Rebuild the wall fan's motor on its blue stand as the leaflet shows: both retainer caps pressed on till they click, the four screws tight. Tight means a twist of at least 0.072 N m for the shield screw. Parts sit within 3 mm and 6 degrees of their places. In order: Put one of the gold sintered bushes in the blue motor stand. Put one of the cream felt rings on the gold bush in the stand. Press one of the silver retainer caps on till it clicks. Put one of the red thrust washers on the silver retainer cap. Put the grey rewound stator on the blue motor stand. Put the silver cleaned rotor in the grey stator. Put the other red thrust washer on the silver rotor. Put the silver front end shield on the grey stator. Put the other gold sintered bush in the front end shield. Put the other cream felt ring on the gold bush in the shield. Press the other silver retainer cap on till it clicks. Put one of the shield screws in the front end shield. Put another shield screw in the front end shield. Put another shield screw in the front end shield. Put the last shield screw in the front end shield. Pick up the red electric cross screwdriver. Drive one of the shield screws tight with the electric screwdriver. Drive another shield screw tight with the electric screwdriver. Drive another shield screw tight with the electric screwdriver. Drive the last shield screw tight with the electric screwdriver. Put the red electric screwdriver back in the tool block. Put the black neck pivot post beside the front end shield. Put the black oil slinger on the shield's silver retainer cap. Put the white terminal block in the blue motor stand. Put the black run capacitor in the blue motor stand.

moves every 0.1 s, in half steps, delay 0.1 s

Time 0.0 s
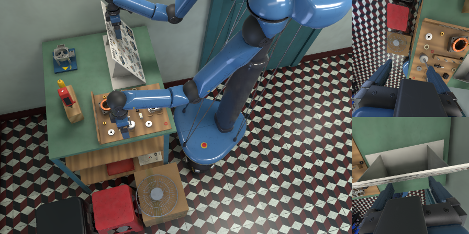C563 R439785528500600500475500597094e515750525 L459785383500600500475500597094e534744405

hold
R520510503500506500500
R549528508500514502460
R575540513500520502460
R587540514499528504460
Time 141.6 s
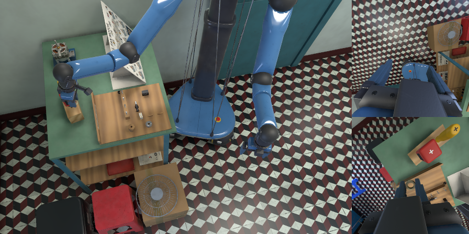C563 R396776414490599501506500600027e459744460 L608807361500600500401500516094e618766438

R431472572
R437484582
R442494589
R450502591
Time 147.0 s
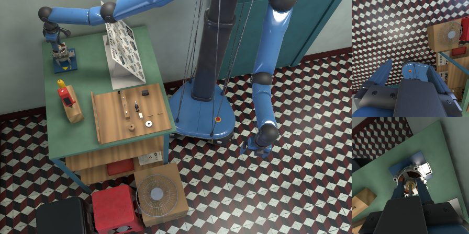C563 R354805515490599500506500600036e439737510 L608807361500600500401500516094e618766438

R500484500
R502454500
R502434502
R500428502
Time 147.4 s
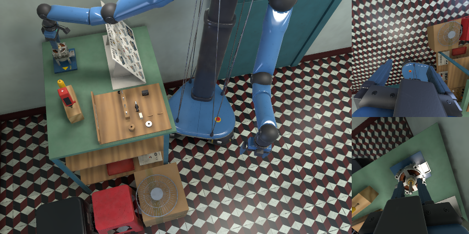C563 R354799515489599500506500600036e440738510 L608807361500600500401500516094e618766438

R505430507501500504500
R515432516500500514500
R526434522501500520500
R537428518502500524500
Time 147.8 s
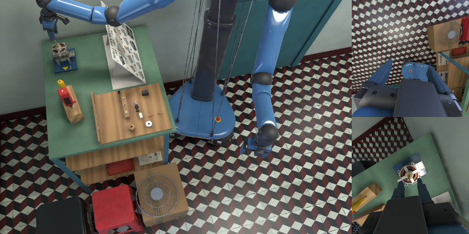C563 R357782518480598501506500600036e446746511 L608807361500600500401500516094e618766438

R550420510502500526500
R563426487502500524500
R571440464502500522500
R573464441499500518500
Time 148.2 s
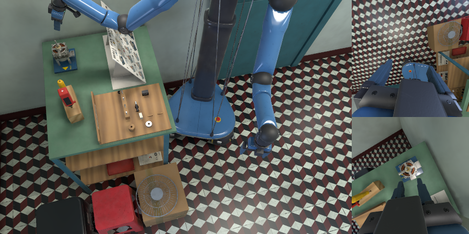C563 R370766515462592502505500600036e457758509 L608807361500600500401500516094e618766438

R571484425494500515511
R567500416494498511500
R562510411493498509500
R560520409491498506500
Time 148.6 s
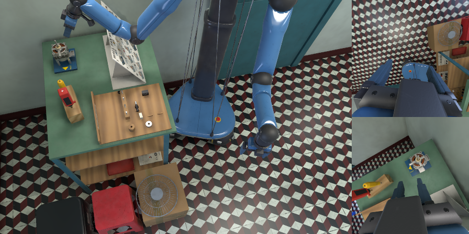C563 R385764498452588498505504600045e471768502 L608807361500600500401500516094e618766438

R560526409490498502500
R560530409492498499500
R558532409491498497500
R558534411491498493500
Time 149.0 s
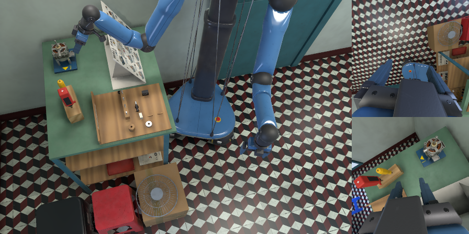C563 R398770477452587492503511599047e483774496 L608807361500600500401500516094e618766438

R560536413492498489500
R563540416494498489500
R565542418494498489500
R568542422496498487500
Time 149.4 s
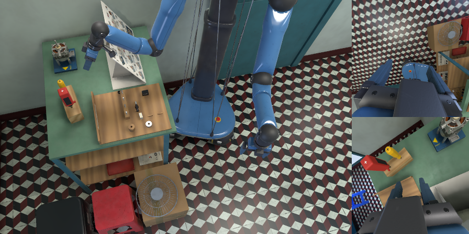C563 R412779459459590488503515599047e492777493 L608807361500600500401500516094e618766438

R569544426497498484500
R571546429499498484500
R576546433501498484500
R581546438501500484500
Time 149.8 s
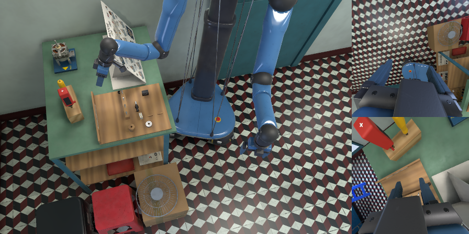C563 R426788444468594487504515599047e497778491 L608807361500600500401500516094e618766438

R584548443504500485500
R585550449506498485500
R587548453506498487500
R590546457506500487500
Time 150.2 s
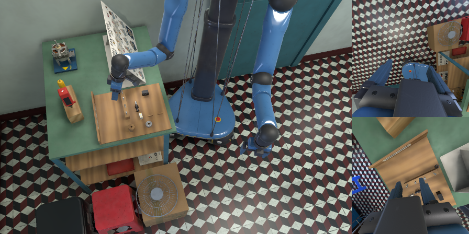C563 R447800431480598491505510599047e505779490 L608807361500600500401500516094e618766438

R590546457506500489500
R590544455507500491500
R590542455507500491500
R587538451507500493500
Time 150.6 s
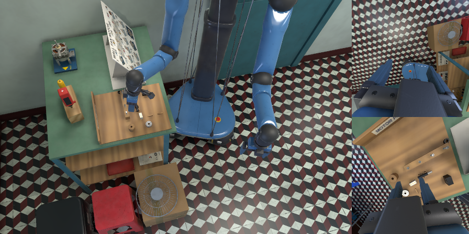C563 R465809422486599496506505600047e509780490 L608807361500600500401500516094e618766438

R583534448505500495500
R566526457503500495500
R545518468
R523530482
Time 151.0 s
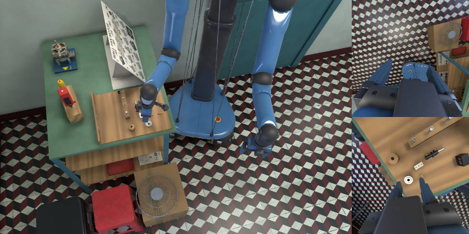C563 R482817412489599501507500600047e511779485 L608807361500600500401500516094e618766438

R507550495500498500500
R500542502
R500516500
hold
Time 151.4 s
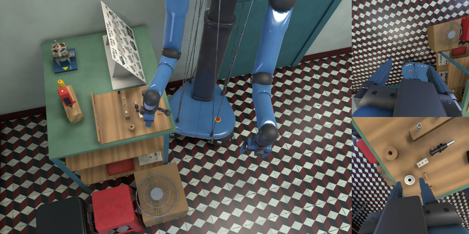C563 R483824411489599501506500600047e512779486 L608807361500600500401500516094e618766438

hold
hold
hold
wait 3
R498520500500502500500
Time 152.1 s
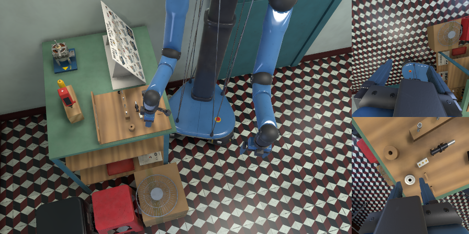C563 R483824411489599501506500600047e512779486 L608807361500600500401500516094e618766438

R498542498
R500544498
R500532500
R500516500
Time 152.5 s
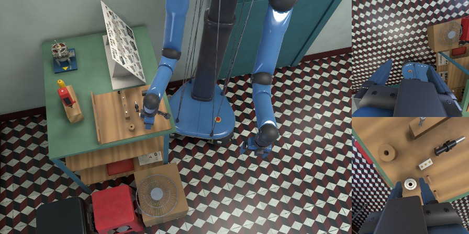C563 R483833410489599501507500600047e512779486 L608807361500600500401500516094e618766438

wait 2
R500498502500500500460
R500500502500500500460
R500500500500500500460
hold
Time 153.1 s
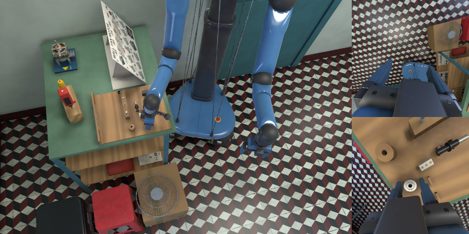C563 R483833410489599501507500600047e512779486 L608807361500600500401500516094e618766438

hold
R500500500500500500463
hold
hold
hold
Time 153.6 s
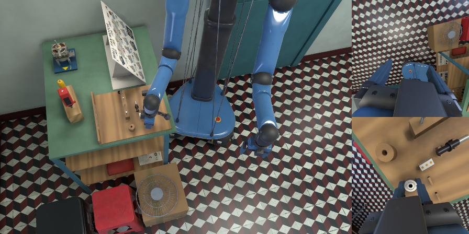C563 R483833410489599501507500600033e512779486 L608807361500600500401500516094e618766438

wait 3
R500486500
R494470501
R465456500498500500500
R433446501496500501500
